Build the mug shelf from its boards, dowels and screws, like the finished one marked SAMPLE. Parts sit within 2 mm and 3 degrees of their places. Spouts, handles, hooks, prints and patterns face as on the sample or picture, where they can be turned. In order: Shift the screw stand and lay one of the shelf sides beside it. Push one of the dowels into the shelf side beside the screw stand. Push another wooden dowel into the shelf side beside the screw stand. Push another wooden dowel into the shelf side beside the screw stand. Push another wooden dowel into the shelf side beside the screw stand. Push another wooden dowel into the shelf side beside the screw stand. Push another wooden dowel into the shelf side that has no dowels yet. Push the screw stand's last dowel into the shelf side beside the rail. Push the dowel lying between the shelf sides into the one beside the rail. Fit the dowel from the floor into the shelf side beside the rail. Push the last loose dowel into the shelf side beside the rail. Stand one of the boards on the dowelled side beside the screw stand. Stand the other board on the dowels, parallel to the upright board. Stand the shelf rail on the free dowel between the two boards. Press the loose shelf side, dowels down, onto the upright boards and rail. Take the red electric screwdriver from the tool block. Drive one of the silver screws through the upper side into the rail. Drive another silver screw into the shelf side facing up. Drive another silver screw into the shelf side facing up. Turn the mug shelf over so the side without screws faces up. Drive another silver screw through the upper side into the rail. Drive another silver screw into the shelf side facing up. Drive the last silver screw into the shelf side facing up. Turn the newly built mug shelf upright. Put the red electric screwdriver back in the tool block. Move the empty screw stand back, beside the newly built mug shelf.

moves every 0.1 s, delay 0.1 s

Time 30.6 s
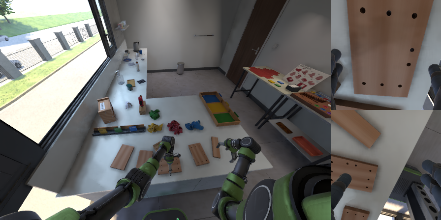C543 R612693344500600500554500416106t500438645i512561647m488561647e568653263 L509725338500600500511500401126t500575645i512426646m488426646e470639284 E494543

hold
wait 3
L498500499
hold
L498499499
hold
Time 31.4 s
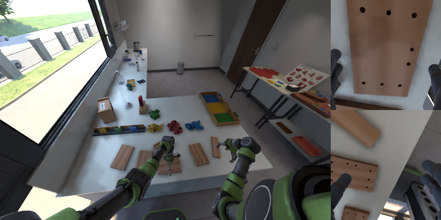C543 R612693344500600500554500416106t500438645i512561647m488561647e568653263 L509725338500600500511500401126t500575645i512426646m488426646e470639284 E494543

R499499499
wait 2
L497496500504502498500t500491500i500509500m500509500
L494492501509504495500t500487500i500512500m500512500
L490486503516508491500t500488500i500512500m500512500
L486480504522511487500t500489500i500511500m500511500
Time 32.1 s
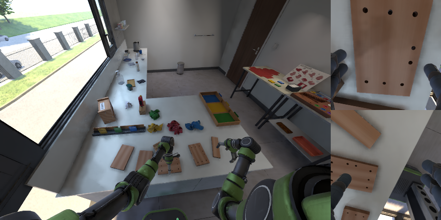C543 R612693344500600500554500416106t500438645i512561647m488561647e567653263 L508724339503600505508505400112t500566646i512436647m488436647e468641281 E494543

L482474505526515486500t500488500i500512500m500511500
L480470506528518486500t500488500i500512500m500511500
L478467509528521488500t500489500i500511500m500511500
L476466512527524491500t500488500i500512500m500511500
L474466514526526495500t500488500i500512500m500512500
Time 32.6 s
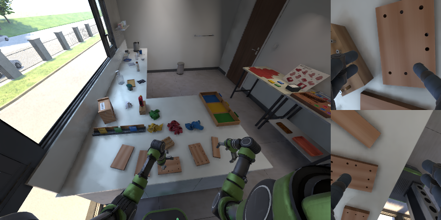C543 R612693344500600500554500416106t500438645i512561647m488561647e568653263 L502713343527589537489541409080t500549646i512452647m488451647e456652261 E494543

L473467516525528499500t500488500i500512500m500512500
L472468516524529502500t500488500i500512500m500512500
L472469516522530505500t500488500i500512500m500512500
L472471516520531508500t500488500i500512500m500512500
L473473517519531510500t500487500i500512500m500512500
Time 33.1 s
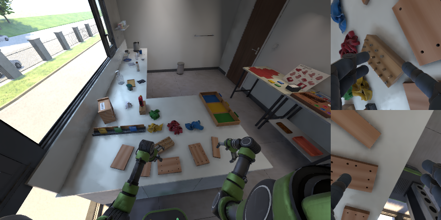C543 R612693344500600500554500416106t500438645i512561647m488561647e568653263 L491699350546574549457567439045t500531646i512469647m488468647e449654251 E494543

L474476518517531512500t500487500i500513500m500513500
L474478518515531514500t500492500i500508500m500509500
L474480517513531517500t500490497i500508498m500508498
L474483517511531518500t500497500i500504500m500504500
L475485516509531520500t500490497i500508498m500507498
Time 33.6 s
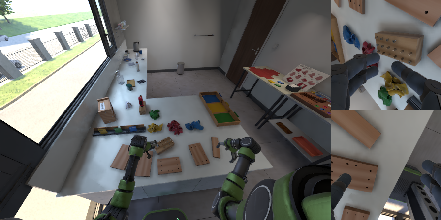C543 R612693344500600500554500416106t500438645i512561647m488561647e568653263 L481689358554573543426565482015t500516645i512484646m488483646e448654253 E494543

L476487517507531520500t500481491i500515494m500516494
L477489516505530522500t500497499i500503499m500503499
L477490516503530522500t500507503i500496502m500497502
L478493516501530523500
L479494516499530523500t500508503
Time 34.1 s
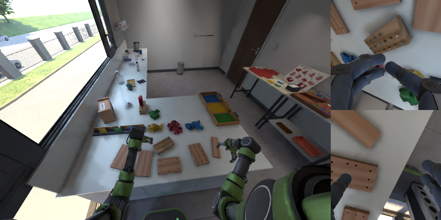C543 R612693344500600500554500416106t500438645i512561647m488561647e568653263 L471685365546585527412540523005t500511644i512489645m488488645e449652261 E494543

L480497515497529523500
L481498514495527522500
L484500511495522519500
L488500508496517514500
L493501504498510509500
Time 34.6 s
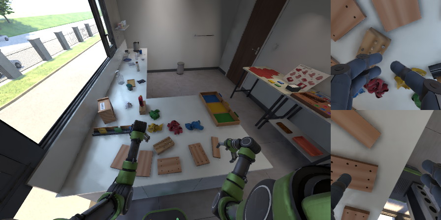C543 R612693344500600500554500416106t500438645i512561647m488561647e568653263 L463684371524597508418516555012t500516645i512486647m488486647e451648272 E494543

hold
L498500499
hold
hold
B501496500
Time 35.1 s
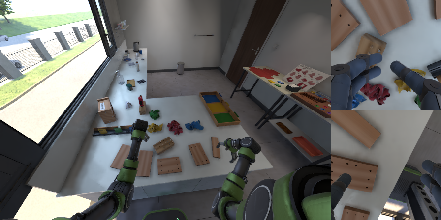C543 R612693344500600500554500416106t500438645i512561647m488561647e568653263 L461685371519598505421512560012t500516645i512486647m488486647e451647274 E494543

B503486498
B506472497
B508459495
B510449494
B511445493
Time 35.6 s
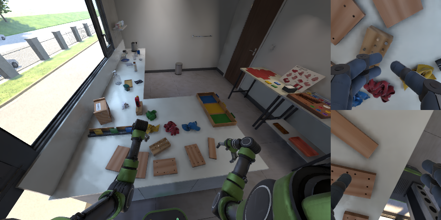C543 R614692344500600500554500416106t500438645i512561647m488561647e568653263 L463685372520598506421513560012t500516645i512486647m488486647e451647274 E494543

B511447494
B509455495
B506467496
B504482498
L494499497500500499500
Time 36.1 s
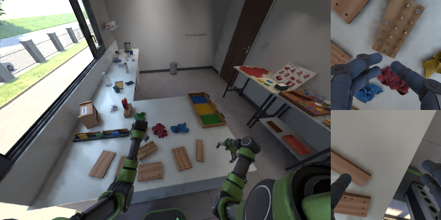C543 R610693343499600500554500416106t500438645i512561647m488561647e564653262 L459685371519598505421512560012t500516645i512486647m488486647e447647273 E494543

hold
hold
hold
L504499500
hold
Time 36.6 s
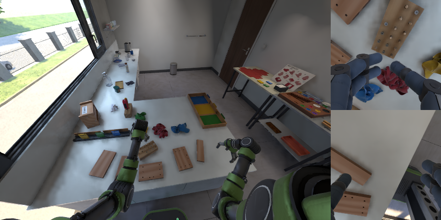C543 R613692344500600500554500416106t500438645i512561647m488561647e569653263 L462685372520598505421513560012t500516645i512486647m488486647e453647275 E494543

hold
hold
hold
hold
hold
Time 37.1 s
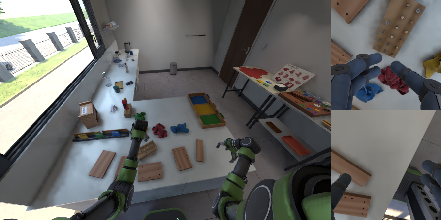C543 R612693344500600500554500416106t500438645i512561647m488561647e568653263 L461685371519598505421512560012t500516645i512486647m488486647e451647274 E494543

hold
R500500499 L500500499
R499504499e500504501 L499504499e500504501
R499511499e500512501 L499511499e500512501
R499520499e500521501 L499521498e500520501
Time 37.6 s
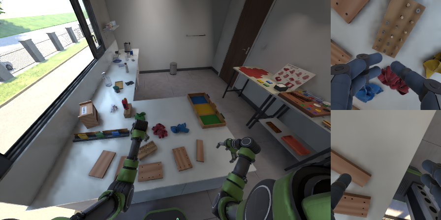C543 R612693344500600500554500416106t500438645i512561647m488561647e568653263 L461685372519598505421512560012t500516645i512486647m488486647e451647274 E494543

R499528499e500526500 L499529499e500526500
R499531499e500528500 L499532499e500527500
R499530499e500527500 L499530499e500527500
R499527499e500527500 L499527499e500526501
R499526498e500527501 L499526499e500526501
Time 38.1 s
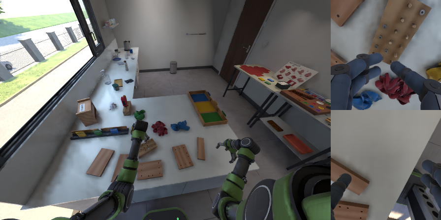C543 R612694344500600500554500416106t500438645i512561647m488561647e568652263 L461686371519598505421513560012t500516645i512486647m488486647e451646274 E494543

R499525498e500527501 L499525499e500527501
R499520499e501527502 L499520499e500526502
R500512499e501519502 L500512499e500519502
hold
hold
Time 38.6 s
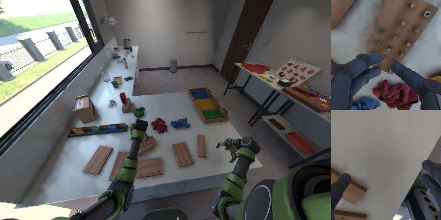C543 R612693344500600500554500416106t500438645i512561647m488561647e568652263 L461685372520598505421512560012t500516645i512486647m488486647e451647274 E494543

hold
hold
L493501495500503502500
L486502491500507505500
L475503483501514509500
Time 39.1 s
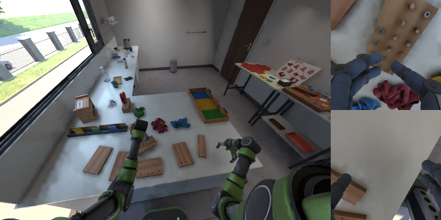C543 R612693344500600500554500416106t500438645i512561647m488561647e568653263 L461685371519598505422512562012t500516645i512486647m488486647e451647274 E494543

L467505477501519512500
L463511473501522513500
L464517474501521513500
L474523481501515510500
L486524490
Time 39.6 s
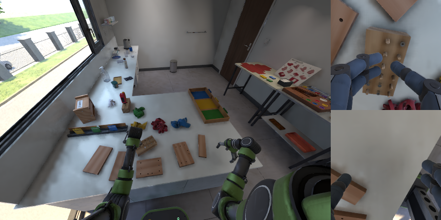C543 R612693344500600500554500416106t500438645i512561647m488561647e568653263 L447689362503600503440499580012t500516645i512486647m488486647e448651264 E494543

L495518496
hold
hold
R499499499
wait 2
L499505499
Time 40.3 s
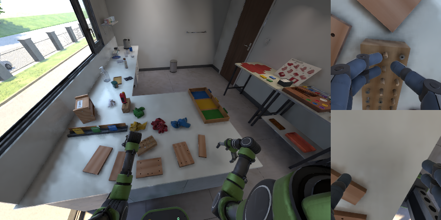C543 R612693344500600500554500416106t500438645i512561647m488561647e568653263 L445695361500600504444497583012t500516645i512486647m488486647e447652259 E494543

L500511500
L500516500
L500515499
L499510499
L499505498
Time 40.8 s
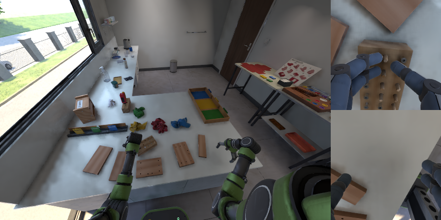C543 R612693344500600500554500416106t500438645i512561647m488561647e568653263 L445699361500600504444497582012t500516645i512486647m488486647e447653259 E494543

hold
hold
hold
Lt500496500i500504500m500504500
Lt500495500i500505500m500505500
Li500505500m500505500
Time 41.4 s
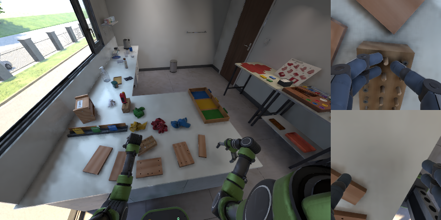C543 R612693344500600500554500416106t500438645i512561647m488561647e568653263 L445700361500600504444497582010t500514645i512487647m488487647e447653258 E494543

Lt500495500i500505500m500505500
Lt500495500i500505500m500505500
Lt500499500i500501500m500503500
Lt500498498i500503498m500502498
Lt500495497i500506497m500503498
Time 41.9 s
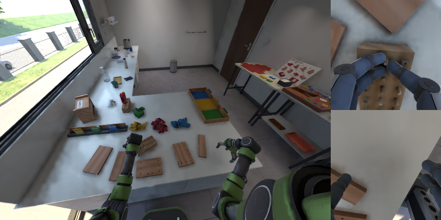C543 R612693344500600500554500416106t500438645i512561647m488561647e568653263 L445700361500600504444497582000t500510646i512491648m488494647e447653258 E494543

hold
Lt500495498m500502499
hold
Li500506498
hold
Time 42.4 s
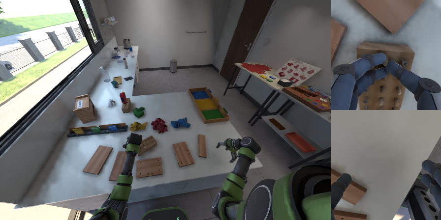C543 R612693344500600500554500416106t500438645i512561647m488561647e568653263 L445700361500600504444497582000t500508645i512491647m488496645e447653258 E494543

hold
hold
hold
hold
hold
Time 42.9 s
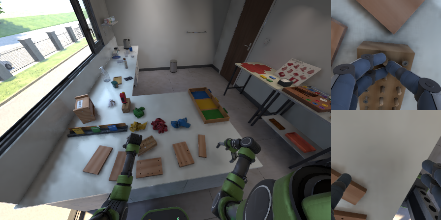C543 R612693344500600500554500416106t500438645i512561647m488561647e568653263 L445700361500600504444497582000t500508645i512491647m488496645e447653258 E494543

hold
hold
hold
L500492499
L500483499
